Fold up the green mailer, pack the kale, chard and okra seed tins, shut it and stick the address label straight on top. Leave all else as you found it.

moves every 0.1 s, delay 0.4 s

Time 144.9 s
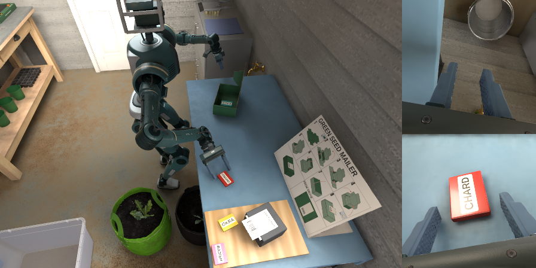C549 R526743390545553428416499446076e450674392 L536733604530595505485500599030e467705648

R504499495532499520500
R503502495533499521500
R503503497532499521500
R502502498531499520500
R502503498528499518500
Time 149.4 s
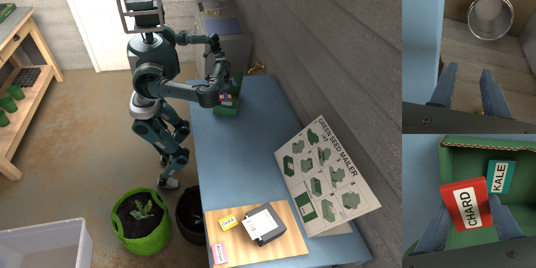C549 R536719503517598500494501600049e508655431 L536733604530595505485500599030e467705648

R505537499
R502526499500500499513
R500513499
R500504499500500500500
hold
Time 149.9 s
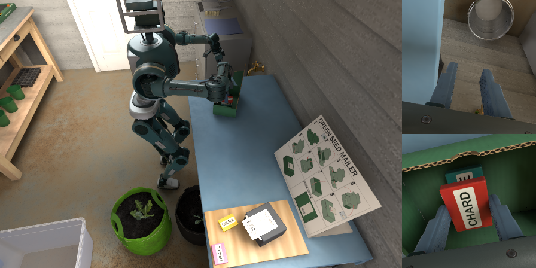C549 R541737517516599496521500598049e517662448 L536733604530595505485500599030e467705648

hold
hold
R497476501e498483497
R494454500
R491450492500501500500
R490461480499503500503
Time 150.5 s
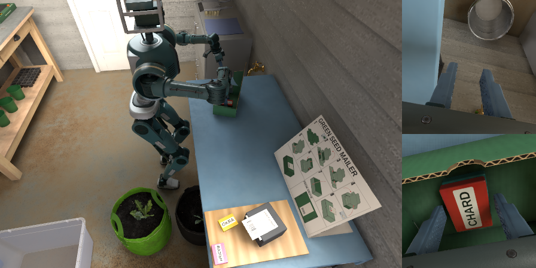C549 R542742517517598496521500598062e517667449 L536733604530595505485500599030e467705648

R489477462499506499500
R488490446499508498506e476493454
R487495437498509499500e469496448
R487496436498509499500e464501449
R488498436498510498500e459504451
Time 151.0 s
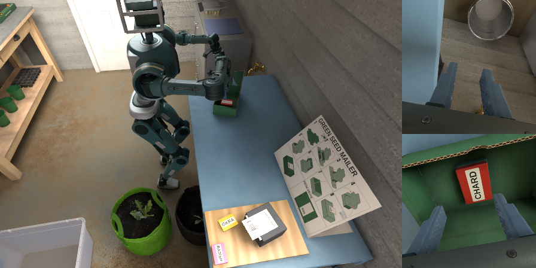C549 R538722513517598496523500597062e514656443 L536733604530595505485500599030e467705648

R489498435498510498505e453506453
R492499435498510499500e451511458
R494500435498510499500e449513464
R496501435498509499500
R498500435498509498505
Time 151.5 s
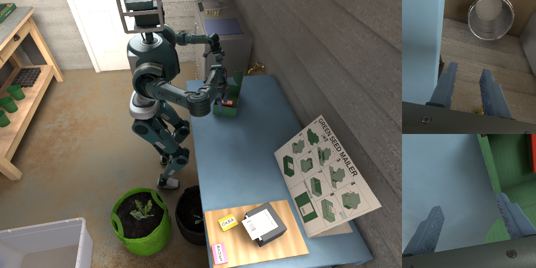C549 R531719481520598490539501592068e496655416 L536733604530595505485500599030e467705648

R499500435498510498500
R498501434498510498503
R498501435498509499500
R498501434498509499500
R498500435498510498500
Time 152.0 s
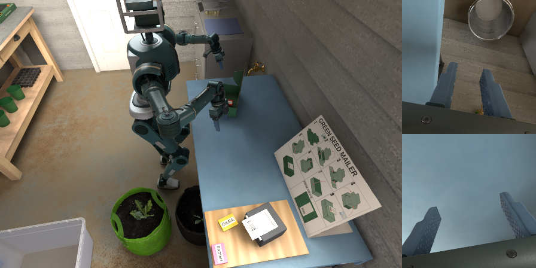C549 R528718445520597485555502584078e468663396 L536733604530595505485500599030e467705648

R498500434498510498505
R499500434497510498500
R498501435498509498500
R498500434498509498500e492505501
R499500435498510498505e499503501
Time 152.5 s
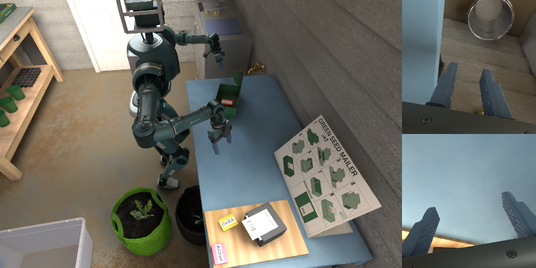C549 R527719408520596479569502572081e446671392 L536733604530595505485500599030e467705648

R499500435498510498500e504500501
R499500435498509498500e509497500
R499501435498509498500
R500504441498509498503
R501515457498506498500
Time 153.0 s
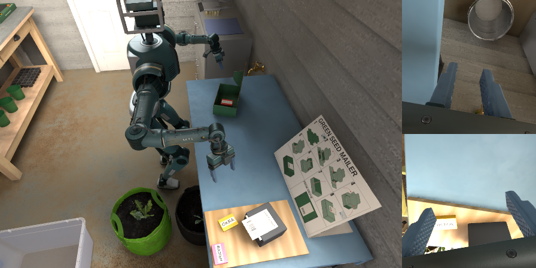C549 R525719372518594472581501558091e440673392 L536733604530595505485500599030e467705648

R502525475498503499500
R502519489
hold
hold
hold
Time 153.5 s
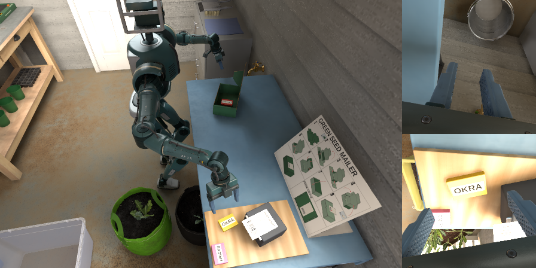C549 R524723340516593467589500545094e448671392 L536733604530595505485500599030e467705648

R501500500
R501500500
R502506498
R504517495
R504524493
R504524493501500500500
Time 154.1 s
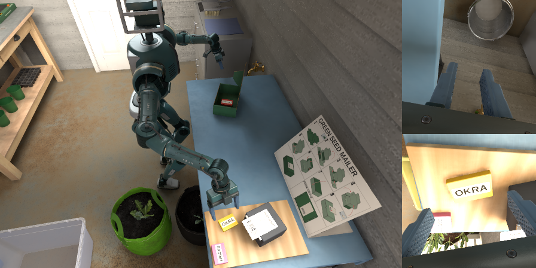C549 R524727337516593466590500544094e450670392 L536733604530595505485500599030e467705648

R504521494
R503518495
R502512497
hold
hold
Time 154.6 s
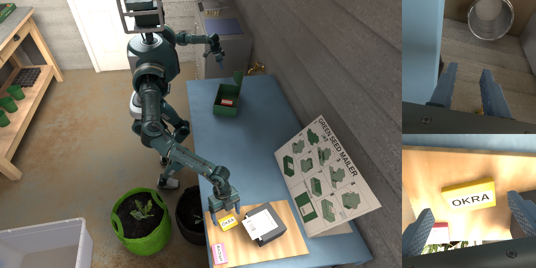C549 R526736334516593466590500544094e455670393 L536733604530595505485500599030e467705648

R500500500500500500460
R500500499500500500460
R500500500500500500460
R500500500500500500460
R500500500500500500460
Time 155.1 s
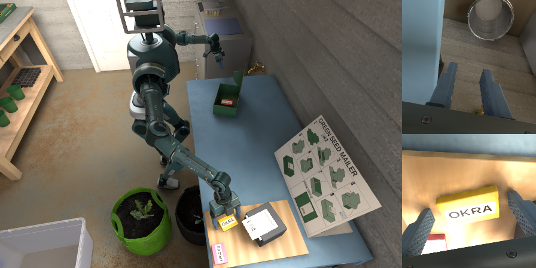C549 R527741333517593466590500544094e459671393 L536733604530595505485500599030e467705648

R500500500500500500490
R500500500500500500490
R500500500500500500490
hold
hold
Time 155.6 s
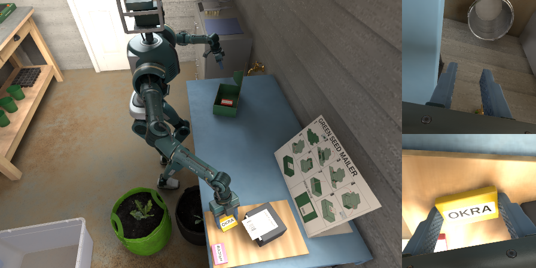C549 R527741333516593466590500544069e459671393 L536733604530595505485500599030e467705648

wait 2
R499479503
R498460509
R498463527500497500500
R499478544499494500500
R501488557499492500500
R501493564500491501500
R502495568501491501500e484507500 Le500499500
R502496568501491500500
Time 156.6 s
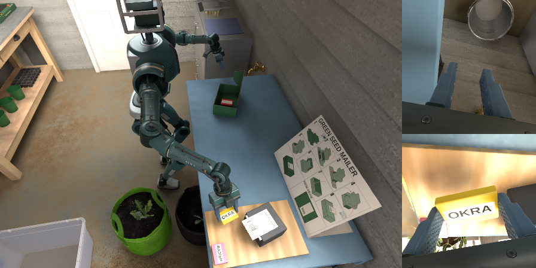C549 R526730339517593467589500546069e451670392 L536733604530595505485500599030e467705648

R502497568501490500500
R501498568501490501500
R502496569501490501500
R502497568501490501500
R502497569501490500500
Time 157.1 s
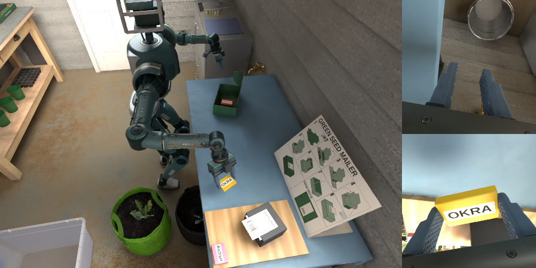C549 R528725373523592469580500559069e440674392 L536733604530595505485500599030e467705648

R501497569500490500500
R502496568500490501500
R502496568501490501500e542484507
R502497568501490501500e547479511
R501496567501490500500
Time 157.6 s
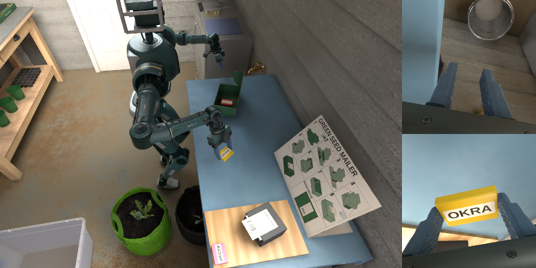C549 R529723406527592473569500572069e446671392 L536733604530595505485500599030e467705648

R502496567500491500500
R502496567501491501500
R504497567501490501500e556482538
R507498567501490500500e554484546
R511500567501490500500e550489551
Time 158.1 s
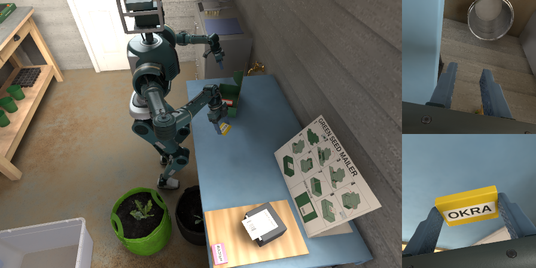C549 R530720447532592479553500585069e469662397 L536734604530595505485500599030e467705648

R512501566501490500500e543494552
R513501566501490500500e537497555
R513502564500490500500e531499555
R513508556500492500500e524504549
R512517543501494500500e517511538
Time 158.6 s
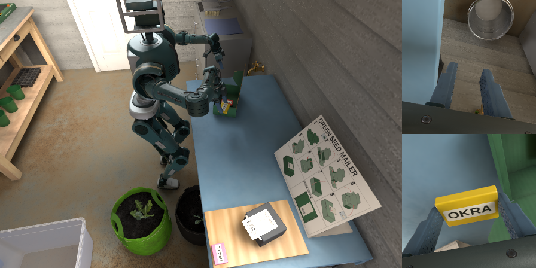C549 R533718484535593485538501593069e500653420 L536733604530595505485500599030e467705648

R511531522501496500500e510517519
R510540505
R507536498
R503525498501500499513
R500513499
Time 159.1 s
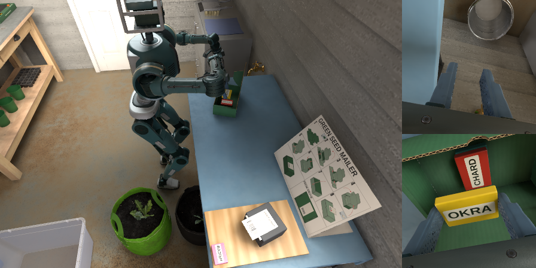C549 R539721514536593490524501597069e515654448 L536733604530595505485500599030e467705648

R500504499500500500500
hold
hold
hold
R496476501
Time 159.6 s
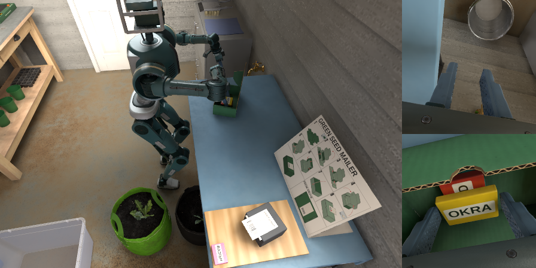C549 R542738517537593492521500598077e517664450 L536733604530595505485500599030e467705648

R491455499502501502492e494475491
R487457491509503508500
R484469482517505515480 L500499496500501500500
R481480473525508522500 L502496477500504499500
R479486467531511527481 L504492458500507497500
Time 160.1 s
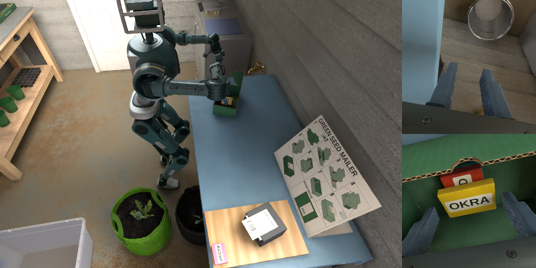C549 R541731517536593493521500598082e517662450 L536733604530595505485500599030e467705648

R479488464533512529500 L504490449500509496500
R480486465534511529489 L504490448500510497503e533503477
R487483471533513530500 L504491449500510497500e534497477
R496480476531515531500 L503491449499509497500e534493476
R506477482530516532500 L503491448499509497500e533490476
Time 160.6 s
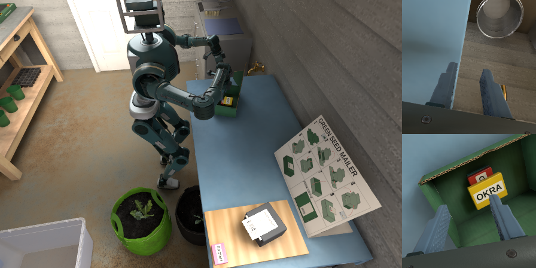C549 R531717504503595531541471586047e503663422 L538731591533594502493500600030e473708644

R513474486528516533500 L504490449499510497500e532488473
R518473488528517534500 L504490448500510497500e530493467
R520474488527517532500e491523498 L503491452500509497500
R521476490522518526500e487530498 L501495470499506498500
R522479493517518520500e486534500 L500499491499502499500
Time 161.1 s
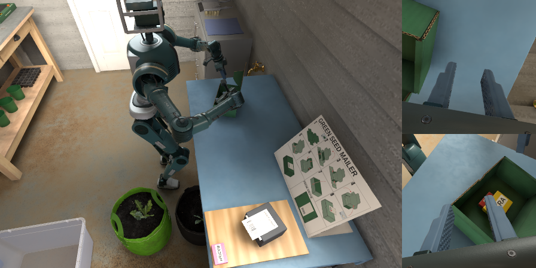C549 R529706491475553581580464548040e482675403 L540726563539592496511500599033e491707630

R528479497513521514500e484530500
R537479502508528507500e486519499 L500500501
R535481504503526501500e490508498
R519489502500514500500e495503499
R505497500500504500500
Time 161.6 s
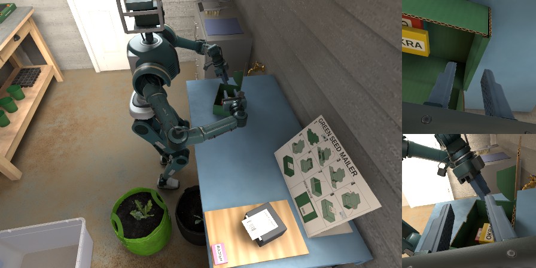C549 R539694486489507599599494512040e476687402 L541723547541591491521500598033e502705617

hold
hold
R500500501
hold
R500500501
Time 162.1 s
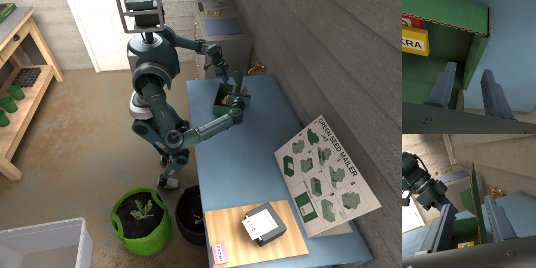C549 R552687486521500598598500479040e472693401 L541723547541591491521500598033e501705617

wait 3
R504500511500501500489 L510514499499501494496
R508500521500502501478e512512510 L520528498497501489492
R510500524e515516513 L523533499496501487500
R509499522500501500468e514514513 L522532499497501487491
R506499513500501500500e508508508 L515528498498501491500
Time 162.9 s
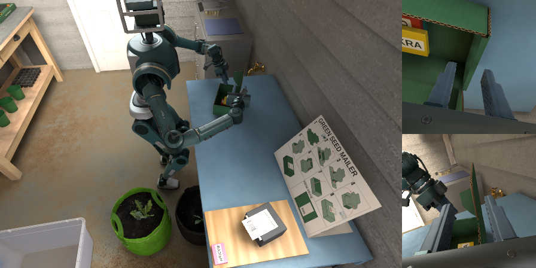C549 R552687486521500598598500479040e472693401 L541723547541591491521500598033e501705617

L507523499498501495500
L502513500
L501504500
hold
R500500499500500500500
